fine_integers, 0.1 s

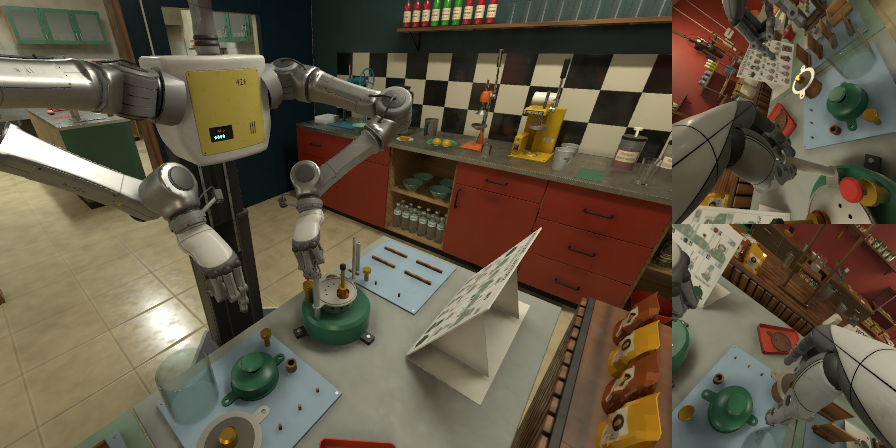R 495 -287 272, 0 0 -100, 100 0 0, 48, tips 12 13 137, 17 100 137, 6 55 99, -12 44 85. L 521 -73 221, 30 10 -95, -50 86 -6, 6, tips 17 -39 133, 25 -62 135, 7 -61 135, -11 -47 60. Base. Camera 980 -506 700, -59 65 -48, 74 67 0
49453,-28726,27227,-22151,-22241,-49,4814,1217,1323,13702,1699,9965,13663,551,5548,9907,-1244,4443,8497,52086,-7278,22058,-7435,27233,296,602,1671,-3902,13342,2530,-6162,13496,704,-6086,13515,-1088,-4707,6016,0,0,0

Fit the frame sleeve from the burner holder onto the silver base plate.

49454,-28721,27224,-22152,-22242,-43,10370,613,-3748,11722,2288,14259,11448,594,13676,11531,-1243,13293,11447,52084,-7281,22077,-7435,27235,301,0,1073,-5512,12740,2403,-5260,13218,624,-5342,13165,-1086,-4645,6027,0,0,-3
